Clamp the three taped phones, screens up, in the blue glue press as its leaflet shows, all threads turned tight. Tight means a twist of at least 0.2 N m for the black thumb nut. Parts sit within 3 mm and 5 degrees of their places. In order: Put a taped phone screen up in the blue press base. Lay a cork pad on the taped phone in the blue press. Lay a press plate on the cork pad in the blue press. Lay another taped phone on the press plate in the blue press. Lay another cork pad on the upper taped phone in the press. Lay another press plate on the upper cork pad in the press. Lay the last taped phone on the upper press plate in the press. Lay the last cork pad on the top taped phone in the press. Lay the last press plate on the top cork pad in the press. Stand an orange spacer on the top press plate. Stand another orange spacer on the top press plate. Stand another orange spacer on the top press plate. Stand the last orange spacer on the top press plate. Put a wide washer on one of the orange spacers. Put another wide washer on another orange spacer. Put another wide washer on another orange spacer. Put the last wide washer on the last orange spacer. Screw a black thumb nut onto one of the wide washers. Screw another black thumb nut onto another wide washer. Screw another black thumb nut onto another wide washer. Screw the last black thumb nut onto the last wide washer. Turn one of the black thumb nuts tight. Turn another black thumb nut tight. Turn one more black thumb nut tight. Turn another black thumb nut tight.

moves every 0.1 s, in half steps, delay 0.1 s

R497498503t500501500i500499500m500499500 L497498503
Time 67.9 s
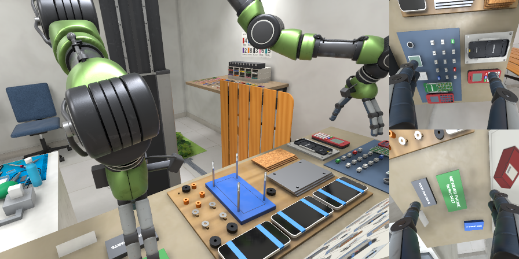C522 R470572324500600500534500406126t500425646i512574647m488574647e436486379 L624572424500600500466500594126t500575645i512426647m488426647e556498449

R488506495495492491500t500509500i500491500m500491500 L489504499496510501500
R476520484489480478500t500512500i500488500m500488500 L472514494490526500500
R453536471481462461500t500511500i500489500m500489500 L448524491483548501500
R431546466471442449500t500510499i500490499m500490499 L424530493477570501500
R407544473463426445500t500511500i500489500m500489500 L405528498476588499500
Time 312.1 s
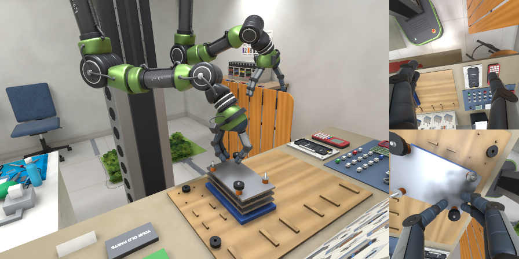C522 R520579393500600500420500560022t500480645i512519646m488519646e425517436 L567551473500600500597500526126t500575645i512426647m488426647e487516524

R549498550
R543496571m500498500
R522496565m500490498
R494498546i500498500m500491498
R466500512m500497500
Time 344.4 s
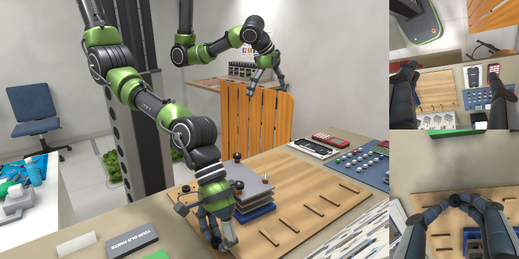C522 R504600342501600500451500587017t500482646i512519647m488516648e440512416 L567551473500600500597500526126t500575645i512426647m488426647e487516524

Rt500506497i500496498
Ri500495498m500495498
Rt500506498
hold
hold
R498474501500498500500
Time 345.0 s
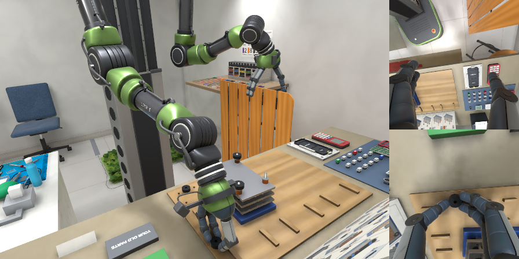C522 R504600342501600500451500587016t500483645i512519646m488515647e440512416 L567551473500600500597500526126t500575645i512426647m488426647e487516524

R500448503500494500500
R506412508500490500500
R517388517500486500500
R534380534500484500500
R554386549500480500500
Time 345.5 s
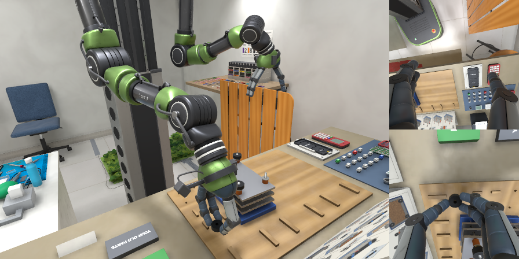C522 R506586343501600500446501584016t500483645i512519646m488515647e437513419 L567551473500600500597500526126t500575645i512426647m488426647e487516524

R573412569500478500500
R589436580500478500500
R599464589500480500500
R605484592501480502500
R602498595503482500500
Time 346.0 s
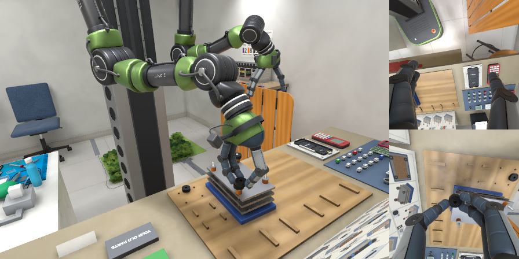C522 R522571358501600499434501575016t500483645i512518646m488515647e439514422 L567551473500600500597500526126t500575645i512426647m488426647e487516524

R597500589502482499500
R580502574502486499500
R561500556500490500500
R535500533502494499500
hold
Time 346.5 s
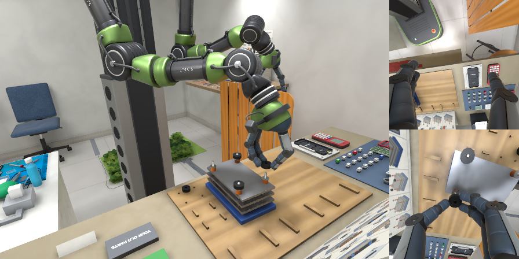C522 R540572373500600500427500568016t500483645i512518646m488515647e448511423 L568551473500600500597500526126t500575645i512426647m488426647e487516524

R502500506
hold
hold
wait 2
R493500495
R490500490499500498500
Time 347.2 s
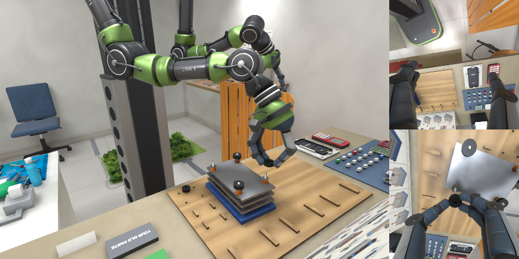C522 R541572374501600500426500567016t500483645i512518646m488515647e450511423 L567551473500600500597500526126t500575645i512426647m488426647e487516524

R488504489500500497500
R490506490
R493510495
R496514498
R497516500
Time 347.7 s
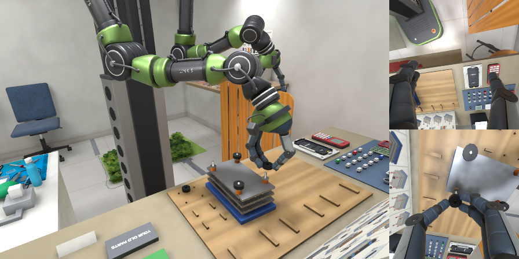C522 R540573373502600500426501567016t500483645i512518646m488515647e448511423 L567551473500600500597500526126t500575645i512426647m488426647e487516524

R497516500
R497512500
hold
hold
hold
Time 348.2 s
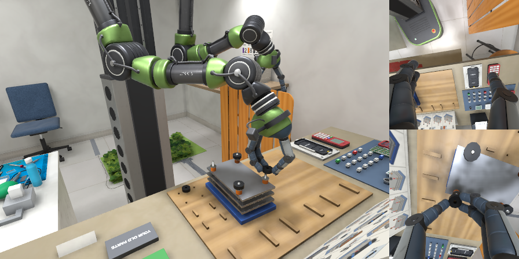C522 R540575372502600500426501567016t500483645i512518646m488515646e449511423 L567551473500600500597500526126t500575645i512426647m488426647e487516524

hold
R497504500
hold
R500502500
R498502501
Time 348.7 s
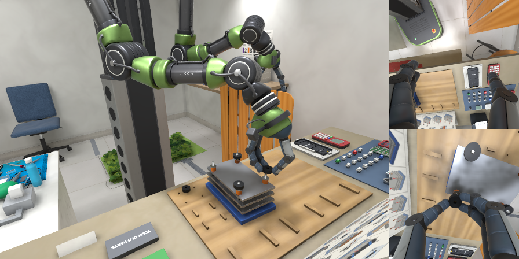C522 R540576372502600500426501567016t500483645i512518646m488515646e449511423 L567551473500600500597500526126t500575645i512426647m488426647e487516524

hold
R498502504
R495502504
R494502505
R493502504
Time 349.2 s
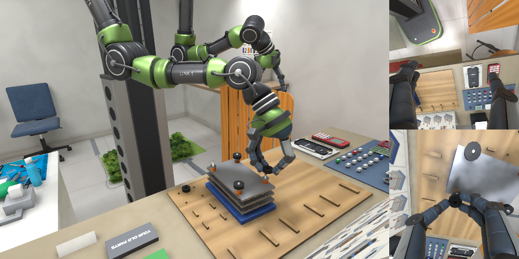C522 R540576372502600500426501567016t500483645i512518646m488515646e449511423 L567551473500600500597500526126t500575645i512426647m488426647e487516523

R493504501
hold
R496504498
hold
R497502500
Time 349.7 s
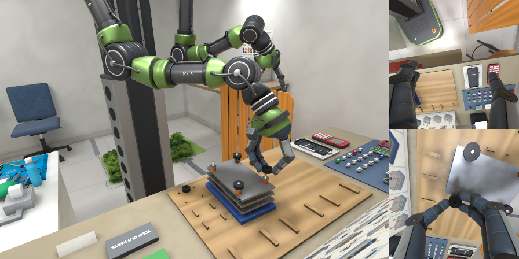C522 R539576372502600500426501567016t500483645i512518646m488515646e449511423 L567551473500600500597500526126t500575645i512426647m488426647e487516524

hold
hold
R498490501
R500478503
R506474511
R511476517
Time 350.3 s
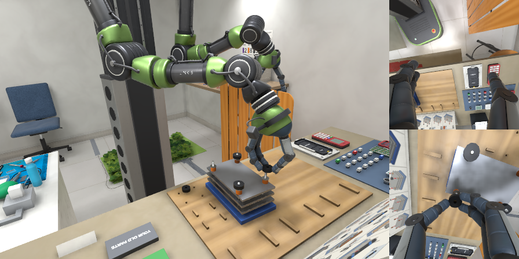C522 R540574372502600500426501567016t500483645i512519646m488515646e449511423 L568551473500600500597500526126t500575645i512426647m488426647e487516523

R511484517
hold
hold
hold
hold
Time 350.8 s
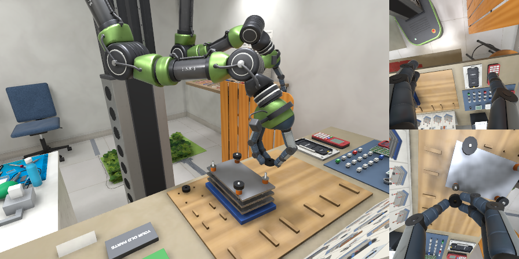C522 R542572375502600500426501567016t500483645i512519646m488515646e449511424 L567551473500600500597500526126t500575645i512426647m488426647e487516524

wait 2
R492500496499500498500
R487502490497500497500
R484504487
R487506487
R491510492497500500500
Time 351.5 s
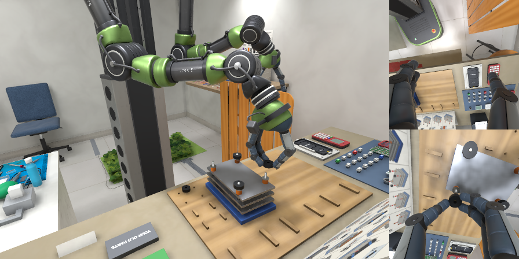C522 R540572373503600499426502567016t500483645i512519646m488515646e448511424 L567551473500600500597500526126t500575645i512426647m488426647e487516524

R495514497
R497518500
R498518501
hold
R498506501
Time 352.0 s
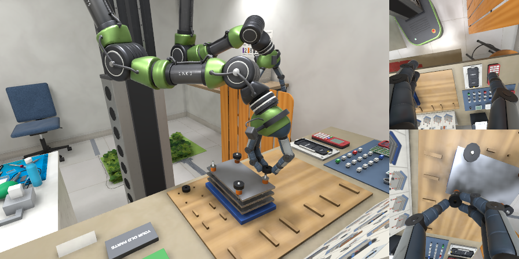C522 R539575372503600498426503567016t500483645i512519646m488515646e448511424 L567551473500600500597500526126t500575645i512426647m488426647e487516524

hold
hold
R499502498
hold
R499502498
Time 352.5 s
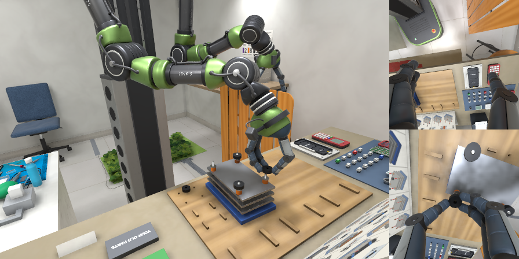C522 R540576372503600498426503567016t500483645i512518646m488515646e448511424 L567551473500600500597500526126t500575645i512426647m488426647e487516524

R500502500
R498502501
R498502504
R495502504
hold
R494504502
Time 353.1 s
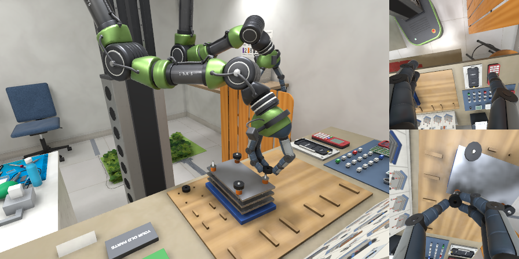C522 R540576372503600498426503567016t500483645i512518646m488515646e448511424 L567551473500600500597500526126t500575645i512426647m488426647e487516523

R493504501
hold
R494502499
hold
R497502500
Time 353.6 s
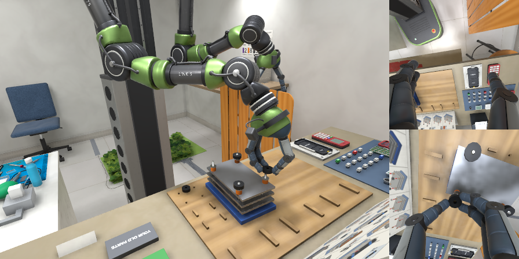C522 R540576372503600498426503567016t500483645i512518646m488515646e448511424 L567551473500600500597500526126t500575645i512426647m488426647e487516524

hold
hold
R497490503
R498478504
R505474512
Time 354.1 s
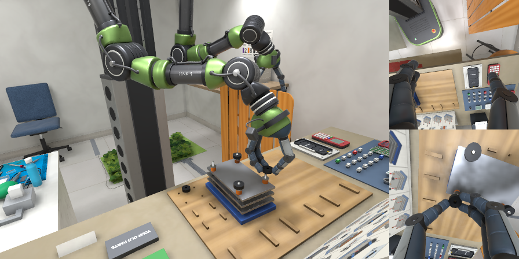C522 R540575372503600498426503567016t500483645i512518646m488515646e448511424 L567551473500600500597500526126t500575645i512426647m488426647e487516524

R511476517
R511486517
hold
hold
hold
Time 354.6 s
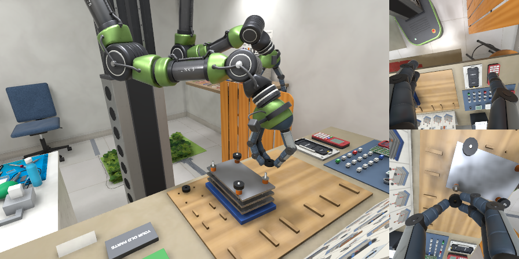C522 R541572375503600498426503567016t500483645i512519646m488515646e449511424 L567551473500600500597500526126t500575645i512426647m488426647e487516524

hold
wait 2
R491500495
R487502490
R484504487
R488506489
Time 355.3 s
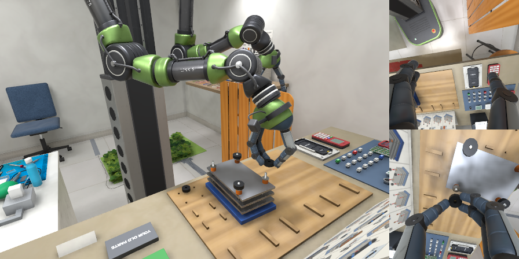C522 R541572374503600498426503567016t500483645i512519646m488515646e448511424 L567551473500600500597500526126t500575645i512426647m488426647e487516524

R492510494
R495514497
R497518500
R497518500
R498512501
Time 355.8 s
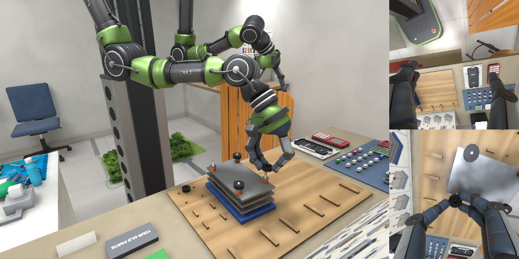C522 R539574372503600498426503567016t500483645i512519646m488515646e448511424 L567551473500600500597500526126t500575645i512426647m488426647e487516524

R498506501499500498500
hold
hold
hold
R499502498
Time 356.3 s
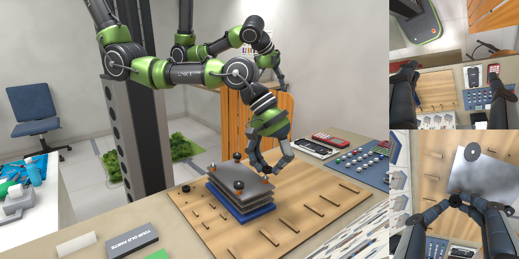C522 R539576372503600498426504567016t500483645i512518646m488515646e448511424 L567551473500600500597500526126t500575645i512426647m488426647e487516524

hold
hold
R498502501
hold
R498502504
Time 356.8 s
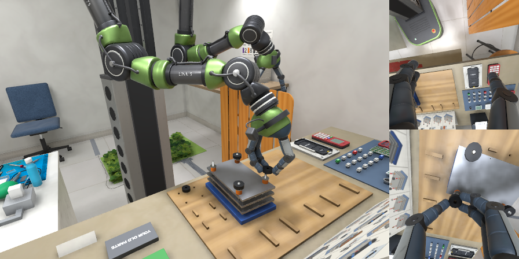C522 R540576372503600498426504567016t500483645i512519646m488515646e448511424 L567551473500600500597500526126t500575645i512426647m488426647e487516524

R497502505
R495504504
R494504502
R493502501
R494502499t500506498i500495500m500497500
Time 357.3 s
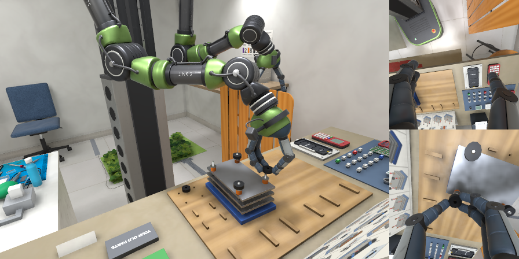C522 R540576372503600498426504567016t500483645i512518646m488514646e448511424 L567551473500600500597500526126t500575645i512426647m488426647e487516524

hold
hold
R497504503
hold
hold
